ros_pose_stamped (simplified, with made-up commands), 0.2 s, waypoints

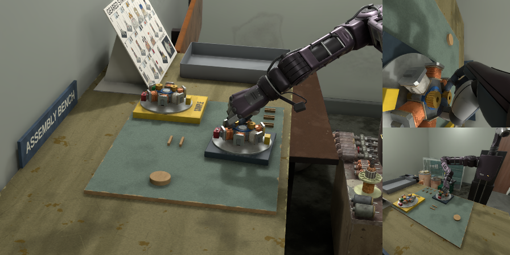R 439 -273 70, 42 -35 -84, 64 77 0, 7, tips 12 25 93, 15 50 91, 5 38 53, -8 36 47, -18 35 42. Base. Camera 245 1136 734, 19 -88 -43, -97 -22 3
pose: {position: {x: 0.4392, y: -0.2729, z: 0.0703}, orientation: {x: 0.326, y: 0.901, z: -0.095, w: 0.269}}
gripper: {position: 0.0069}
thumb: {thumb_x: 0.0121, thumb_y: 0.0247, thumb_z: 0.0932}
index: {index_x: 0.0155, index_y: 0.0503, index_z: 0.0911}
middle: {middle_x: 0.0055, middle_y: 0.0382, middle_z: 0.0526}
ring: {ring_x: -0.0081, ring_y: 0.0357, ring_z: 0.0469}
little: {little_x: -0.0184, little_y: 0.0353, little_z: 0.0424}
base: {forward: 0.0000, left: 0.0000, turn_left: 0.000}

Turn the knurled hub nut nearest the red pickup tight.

pose: {position: {x: 0.4428, y: -0.2771, z: 0.0686}, orientation: {x: 0.332, y: 0.899, z: -0.097, w: 0.268}}
gripper: {position: 0.0211}
thumb: {thumb_x: 0.0126, thumb_y: 0.0136, thumb_z: 0.0915}
index: {index_x: 0.0136, index_y: 0.0604, index_z: 0.0917}
middle: {middle_x: 0.0055, middle_y: 0.0372, middle_z: 0.0561}
ring: {ring_x: -0.0081, ring_y: 0.0352, ring_z: 0.0489}
little: {little_x: -0.0184, little_y: 0.0348, little_z: 0.0444}
base: {forward: -0.0001, left: 0.0001, turn_left: 0.000}
